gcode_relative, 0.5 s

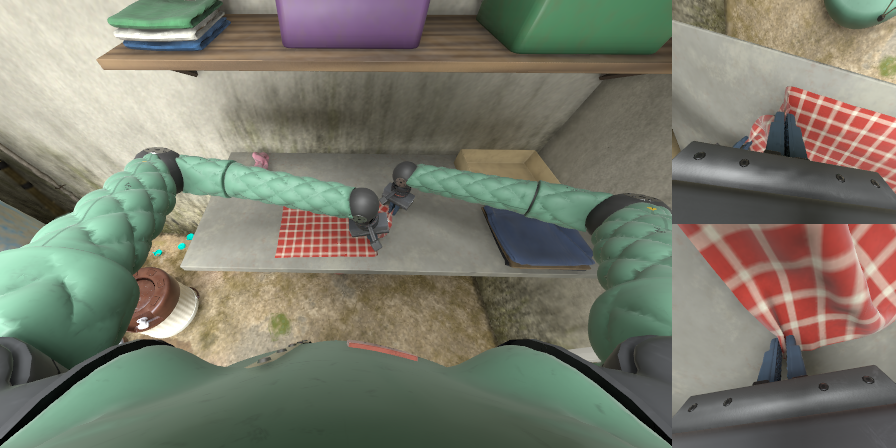R 708 -238 833, 3 0 -100, 63 78 2, 9. L 518 -126 933, 10 -28 -95, 2 96 -28, 3. Base. Head 0 55. Camera 136 -3 1571, 57 0 -82, 0 -100 0

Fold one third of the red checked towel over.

T1 G91 G1 X2.8 Y3.5 Z11.0 A-0.7 B-0.4 C1.5 S4.9
T2 G91 G1 X0.0 Y0.0 Z0.0 A0.0 B0.0 C0.0 S0.8
